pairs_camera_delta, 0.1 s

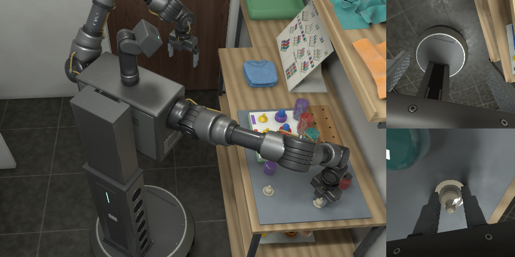R 495 284 1650, -2 65 76, 56 64 -53, 30. L -42 -295 1783, -2 65 76, 85 41 -32, 110. Base. Camera 1458, 2 -64 -76

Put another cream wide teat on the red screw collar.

R: position x=-1 y=-23 z=-18 rotation rx=+0.0 ry=+0.1 rz=+0.0 grip=-5 | L: position x=+0 y=+0 z=+0 | base forward=+0 left=+0 turn_left=+0.0
